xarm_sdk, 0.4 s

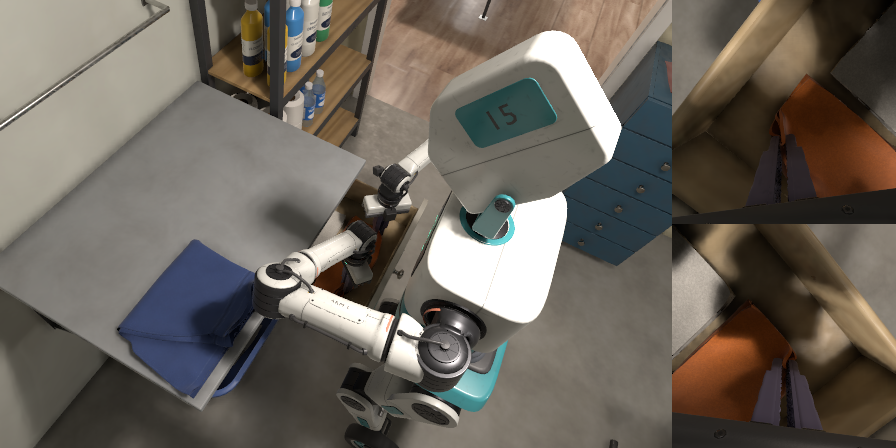R 278 -228 41, -2 -1 -100, -78 -63 2, 8. L 281 -13 41, -2 1 -100, 76 -65 -2, 7. Base. Camera 179 563 1201, 16 -53 -83, -89 -45 12
right.set_servo_cartesian([277.6, -227.8, 40.6, 178.9, 0.3, -50.9])
right.set_gripper_position(50)
left.set_servo_cartesian([280.6, -13.5, 41.0, -178.8, 0.2, 49.8])
left.set_gripper_position(49)
base.move(0.0, 0.0, 0.0)

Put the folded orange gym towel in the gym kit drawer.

right.set_servo_cartesian([275.6, -230.0, 38.7, 177.7, 0.8, -47.8])
right.set_gripper_position(117)
left.set_servo_cartesian([278.4, -11.4, 38.8, -177.3, 0.6, 46.6])
left.set_gripper_position(149)
base.move(-0.2, 0.0, 0.0)
